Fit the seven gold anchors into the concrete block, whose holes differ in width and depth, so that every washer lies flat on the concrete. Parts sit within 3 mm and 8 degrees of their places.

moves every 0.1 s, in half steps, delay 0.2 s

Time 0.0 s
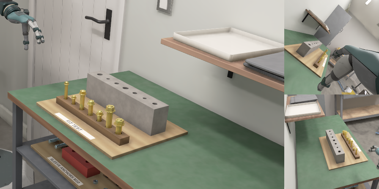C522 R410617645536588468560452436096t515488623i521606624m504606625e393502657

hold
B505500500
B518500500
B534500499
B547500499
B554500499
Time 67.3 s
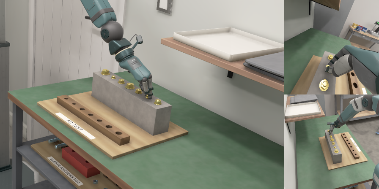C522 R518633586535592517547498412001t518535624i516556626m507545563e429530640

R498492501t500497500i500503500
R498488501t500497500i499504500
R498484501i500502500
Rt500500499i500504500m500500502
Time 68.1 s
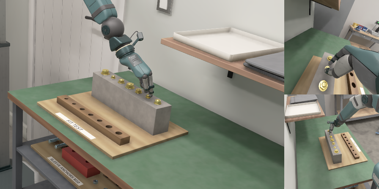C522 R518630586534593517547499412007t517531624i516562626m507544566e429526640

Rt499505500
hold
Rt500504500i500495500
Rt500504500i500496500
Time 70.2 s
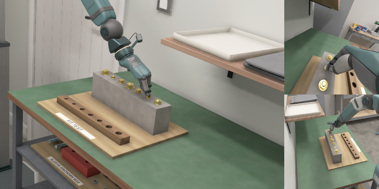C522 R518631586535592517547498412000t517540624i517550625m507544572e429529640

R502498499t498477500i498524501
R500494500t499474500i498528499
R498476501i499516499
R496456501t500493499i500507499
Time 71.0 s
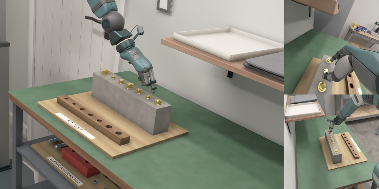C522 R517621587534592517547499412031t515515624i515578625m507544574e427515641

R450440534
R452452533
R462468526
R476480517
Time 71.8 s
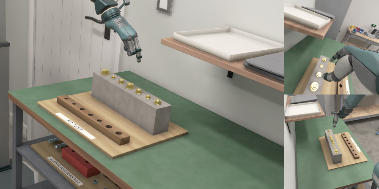C522 R503603596534593517547499412031t515515624i515578625m507544574e419493646

R500500500500500500500
hold
hold
hold
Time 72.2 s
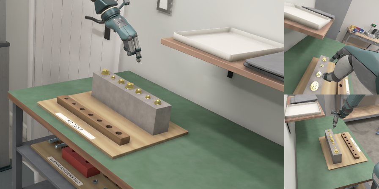C522 R503603596534593517547499412031t515515624i515578625m507544574e419493646

hold
hold
hold
hold
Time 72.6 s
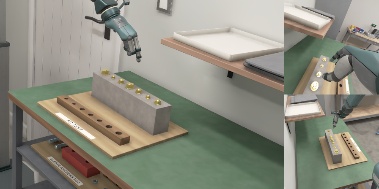C522 R503603596534593517547499412031t515515624i515578625m507544574e419493646

done
